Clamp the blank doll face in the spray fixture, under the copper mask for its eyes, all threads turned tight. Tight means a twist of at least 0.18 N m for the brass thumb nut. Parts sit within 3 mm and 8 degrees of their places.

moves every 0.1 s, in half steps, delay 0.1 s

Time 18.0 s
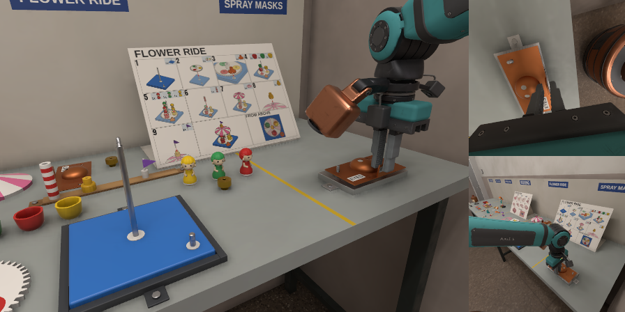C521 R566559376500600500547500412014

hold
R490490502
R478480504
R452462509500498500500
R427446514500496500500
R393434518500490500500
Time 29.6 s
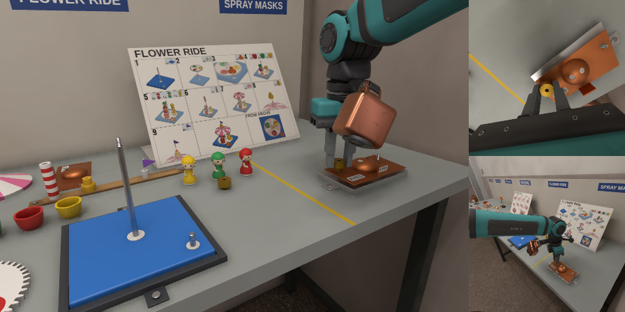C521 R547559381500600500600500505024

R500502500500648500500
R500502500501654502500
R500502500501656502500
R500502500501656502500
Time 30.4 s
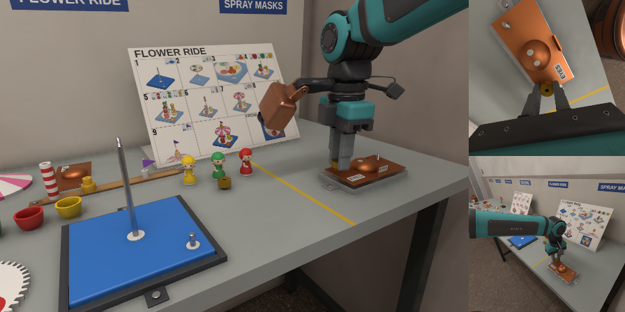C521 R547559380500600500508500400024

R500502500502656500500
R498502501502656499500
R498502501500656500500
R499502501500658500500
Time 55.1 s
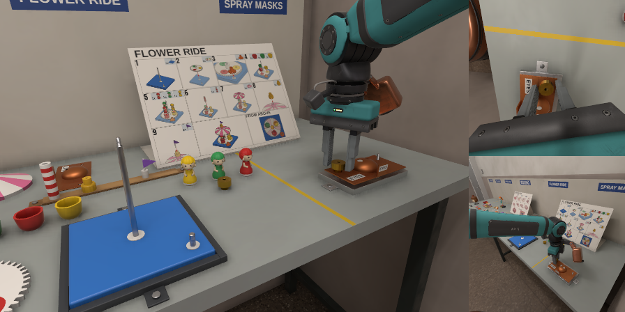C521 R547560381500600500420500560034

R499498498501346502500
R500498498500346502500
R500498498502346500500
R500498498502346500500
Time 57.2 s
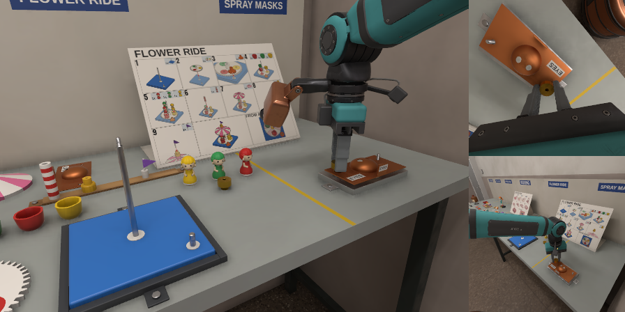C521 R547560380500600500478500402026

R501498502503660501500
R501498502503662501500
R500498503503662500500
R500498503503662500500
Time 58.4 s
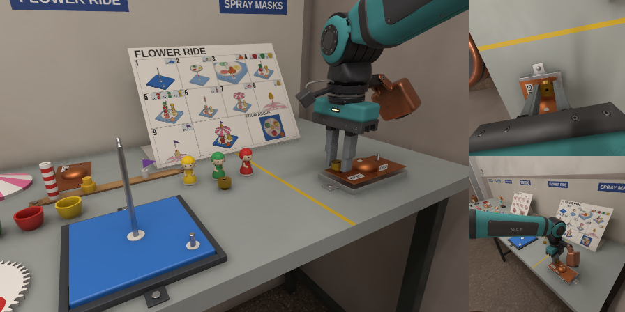C521 R547560380499600500456500590026

R501498503500608500500
R498498502500588500500
R498496502500566500500
R498496502500542500500
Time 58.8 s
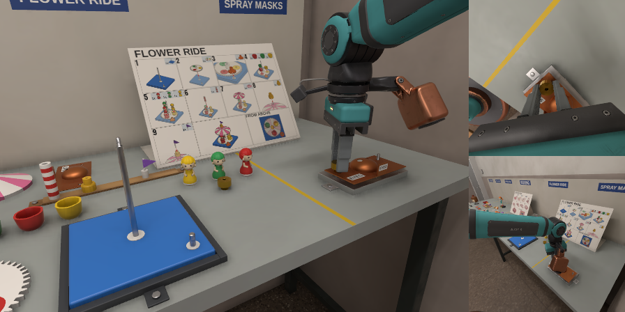C521 R547560380500600500509500600025

hold
hold
hold
hold
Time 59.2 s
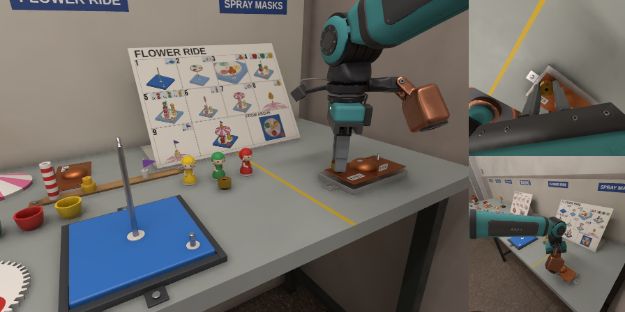C521 R547560380500600499520501598024

hold
R498496502502532500500
R498496502502558500500
R498496502502586500500
R499496503502600499500
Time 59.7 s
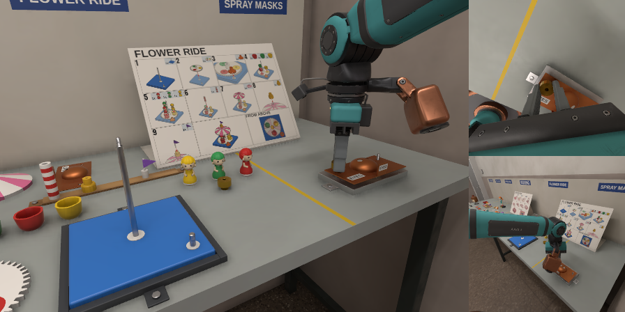C521 R547560380500600499534501594024

R499496503502604499500
R501496502500602500500
R503496500501586502500
R503498500501566501500
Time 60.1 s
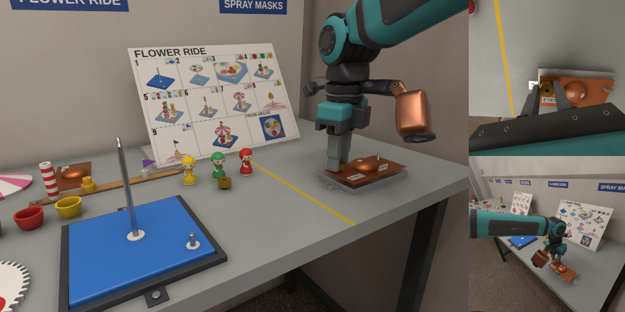C521 R546560381500600500575500566027

R503498500502542501500
hold
hold
hold
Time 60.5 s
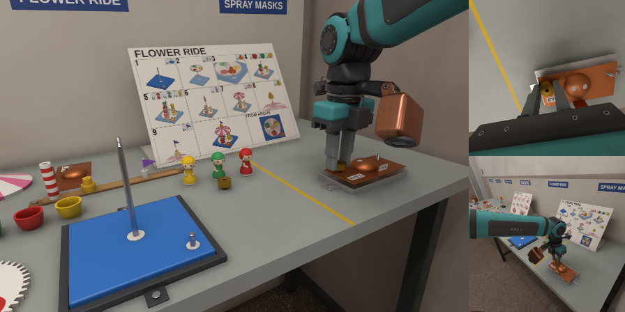C521 R547560381499600500588500547025

hold
hold
R503498499501502498510
R503498499501502498509
hold
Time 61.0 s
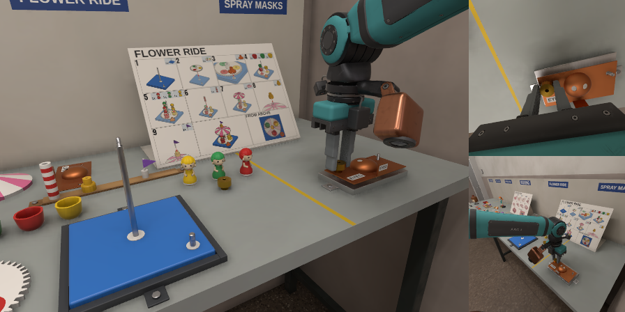C521 R547560381500600500589500546035

R499496497
R499496497500476500500
R499496497500434500500
R499498497500390500500
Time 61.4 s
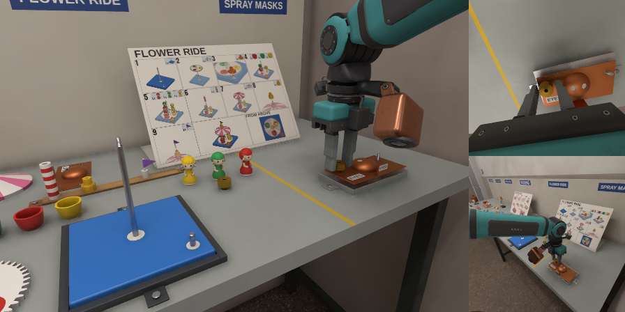C521 R547560381500600500588500547034

R499498497500362500500
R500498497500350500500
R499498498500346500500
R499496498500346500500
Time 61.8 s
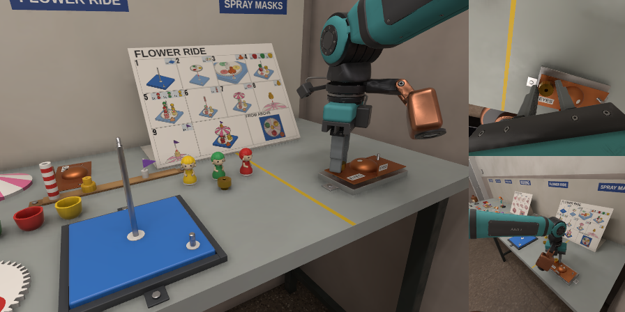C521 R547560381500600500545500589034

R499496498502346499500
R500496498502346500500
R500498498502346500500
R501498498500346500500
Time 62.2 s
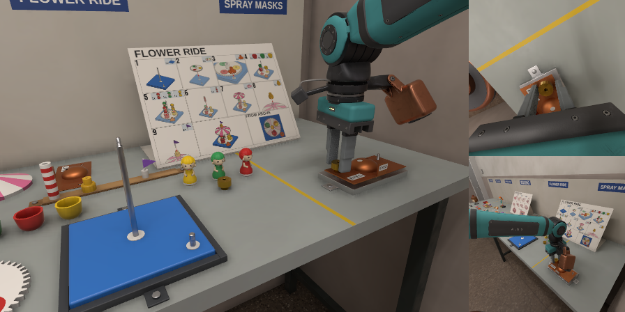C521 R547560381500600500466500594034

R501498498501344498500
R501498499501368499500
R500498497503410500500
hold
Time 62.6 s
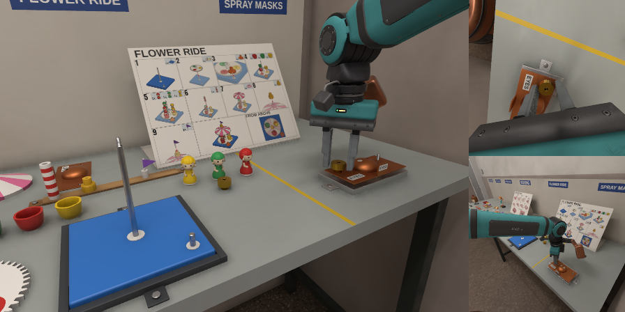C521 R547560381500600500413500550034

hold
hold
hold
R500496498500500500466
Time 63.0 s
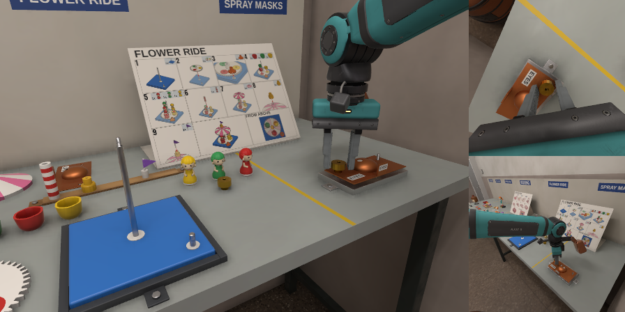C521 R547560381500600500403500522034

hold
hold
hold
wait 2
R500496498500546500500
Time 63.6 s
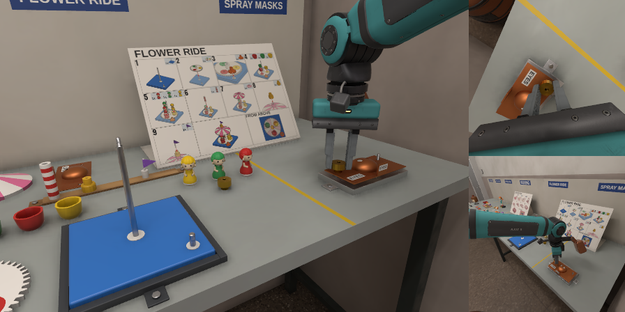C521 R547560381500600500403500522025

R500496498500590500500
R499496498500632500500
R499496498500648500500
R499498498500650500500
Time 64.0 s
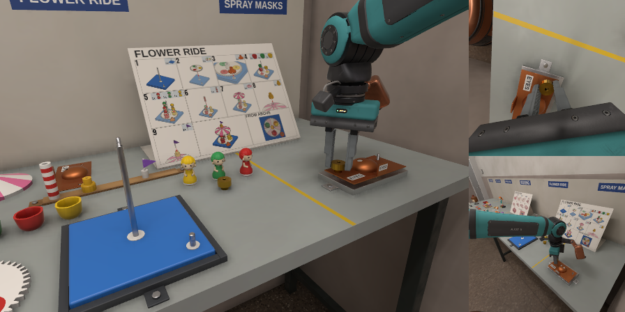C521 R547560381500600500420500560027

R499498499500642500500
R498498499500628500500
R497498501499614502500
R498498501499594502500
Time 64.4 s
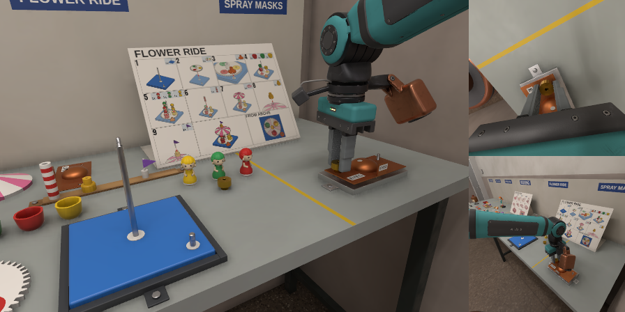C521 R547560380500600500480500598026

R498498502500574502500
R500498502500550500500
R500498502502530500500
hold
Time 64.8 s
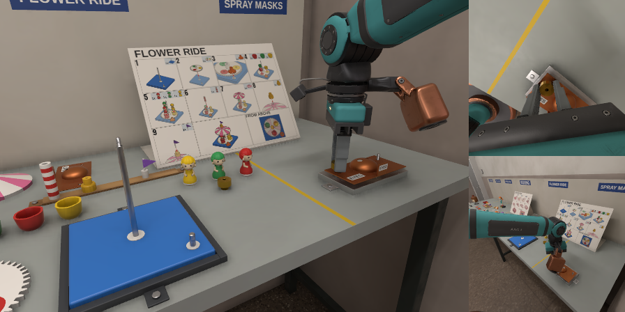C521 R547560380500600499519501598026

hold
hold
hold
R500498502502526500500
R500498502502554500500
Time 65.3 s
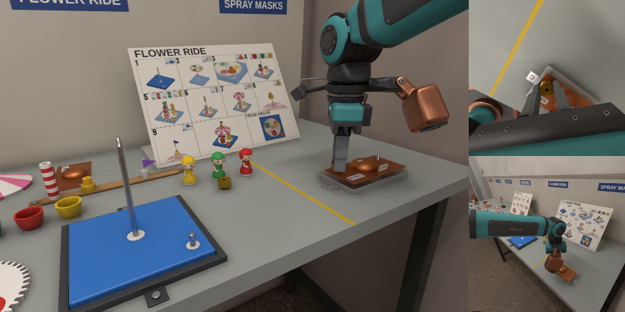C521 R547560380500600500523500597025

R500498502500582500500
R501498502500596500500
R501498502501600502500
R501498502502598499500
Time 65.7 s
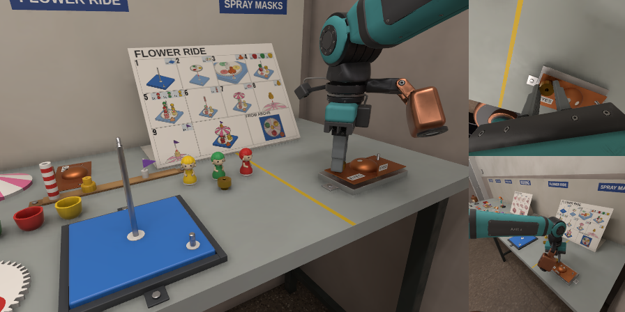C521 R547560380500600500552500586026

R501498502502582499500
R503498500500564500500
R503496500500540500500
hold
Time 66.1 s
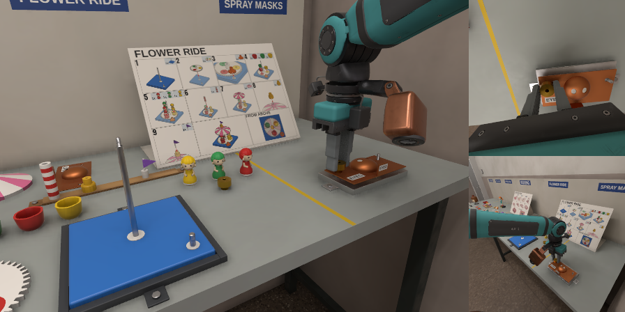C521 R546560381500600500584500554026

hold
hold
hold
hold
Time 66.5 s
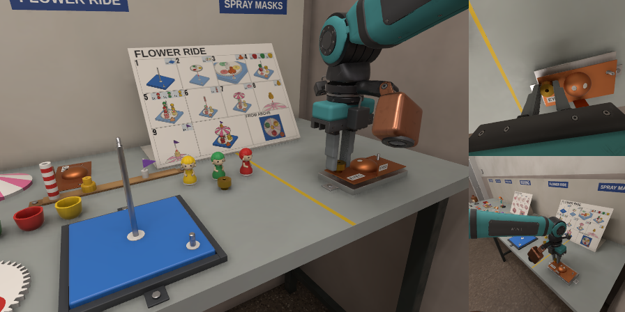C521 R547560381500600500589500545025

R503496499502500501513
hold
R501498498
hold
hold
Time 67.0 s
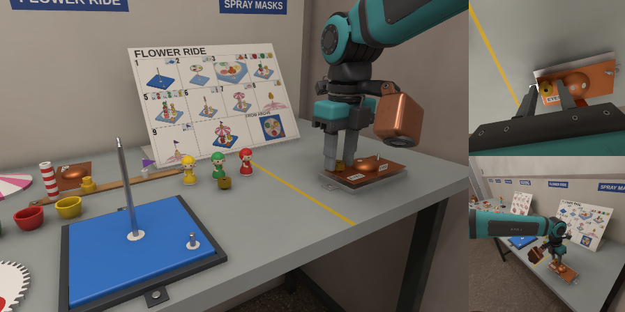C521 R547560381500600500589500545038

hold
hold
R495484497500498500500
R488470496500496500500
R474446494500486500500
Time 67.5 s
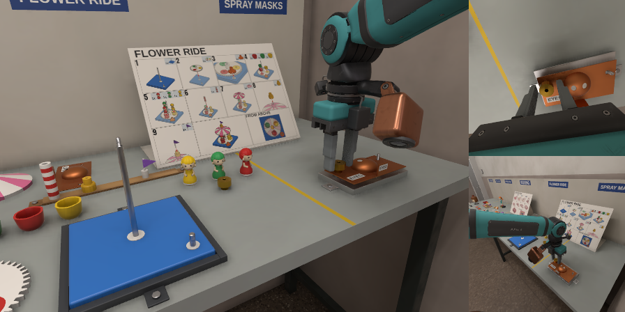C521 R547560381500600500589500545038

R460428490500470500504
R442430490500442500500
R429444491501412498500
R419466491501384498500
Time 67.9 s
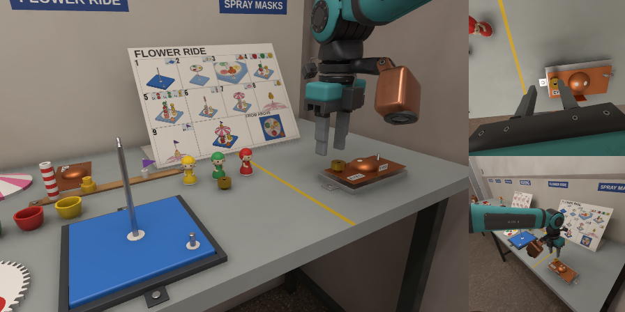C521 R541550380500600500580500560042

R413482491500366500500
R409492489500356500500
R407496487500352500500
R407498484500352500500
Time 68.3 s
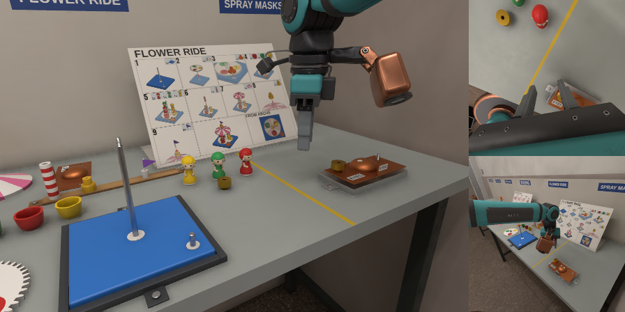C521 R528547379500600500524500597042

R405498484500350500500
R405498483500350500500
R403498484500350500500
R404498483502354501500
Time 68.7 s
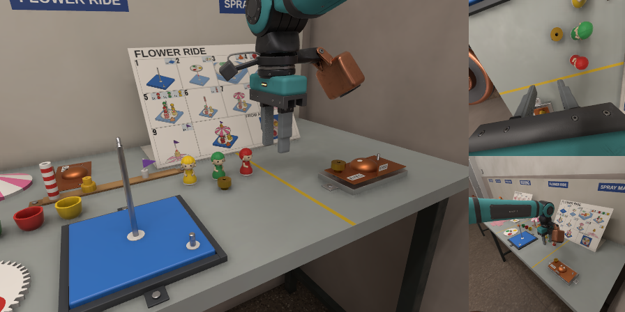C521 R515547377501600500457501590042

R409498485500362503500
R416510490501382501500
R425524497501406502500
R435544509501440502500
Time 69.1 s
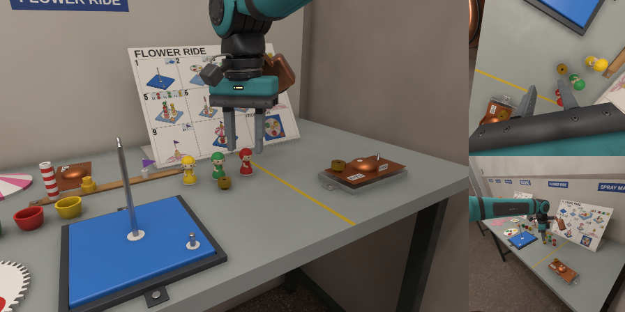C521 R501548375501600500407501538042

R446556515501466502500
R462556515
R479546511
R490528503
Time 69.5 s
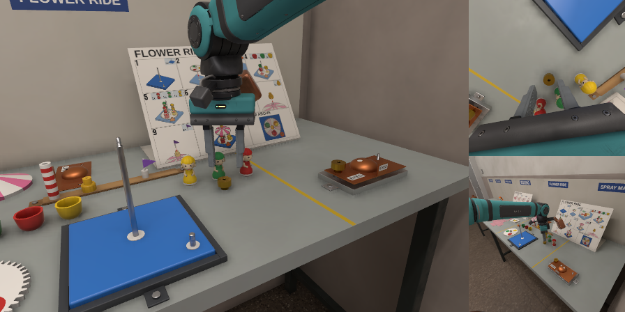C521 R492555377500600500401500512042

R498514500
hold
hold
hold
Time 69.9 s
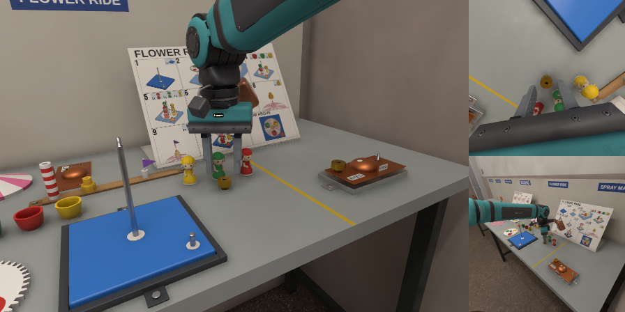C521 R490559377500600500401500511042

hold
hold
R502496500
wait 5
R502508498
R504518498
R504530498
R502534498
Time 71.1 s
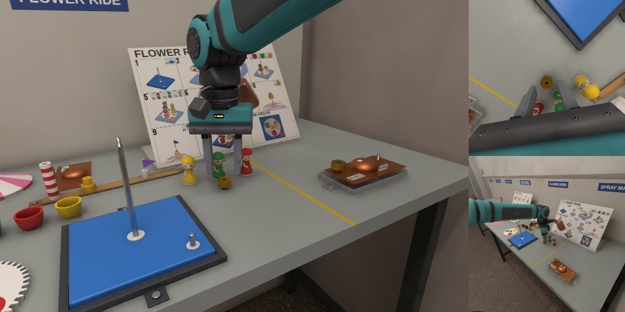C521 R490560377500600500401500511042

R502528498
R502520500
hold
hold
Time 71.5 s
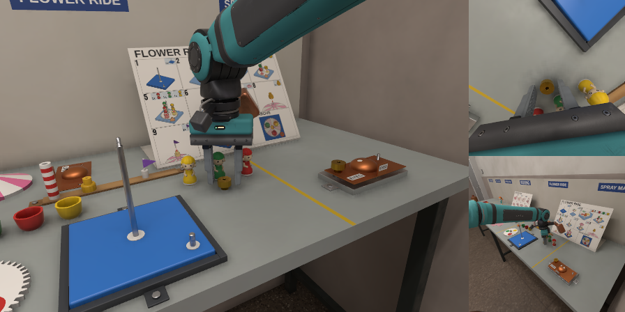C521 R491565377500600500401500511042

hold
R500498498500500500460
R500498498500500500460
R500498498500500500466
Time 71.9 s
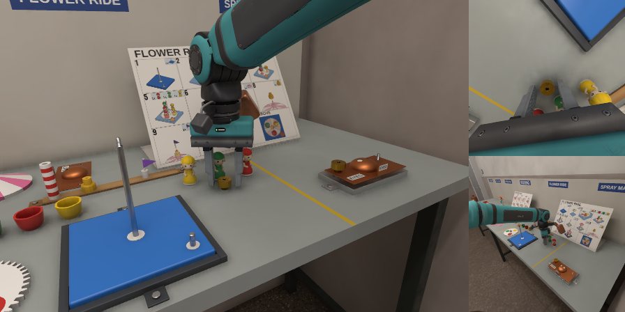C521 R491566377500600500401500511042

hold
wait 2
R508486497
R515470492
R533438486
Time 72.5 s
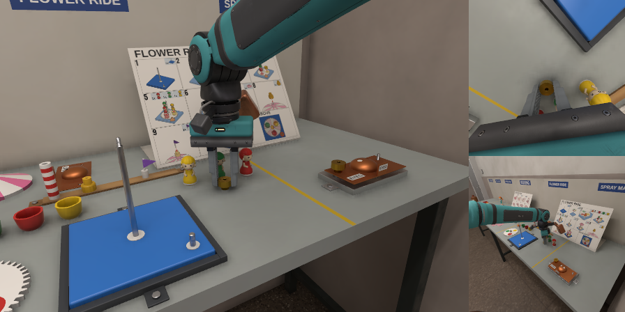C521 R491565377500600500401500511026

R548412482500496500500
R567396484500480500500
R583400489500460500500
R595422501500426500500
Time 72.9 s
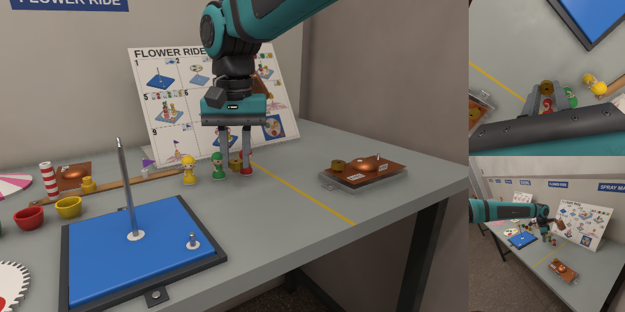C521 R496555375500600500400500509026

R605450514500398500500
R609474523500378498500
R609488529500368498500
R607494529500364500500
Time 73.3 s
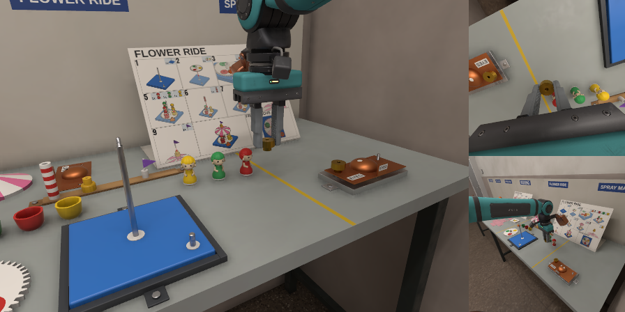C521 R513546377500600500410500457026

R607496530500362500500
R607498531500362500500
R606498532500362500500
R606498531500362500500
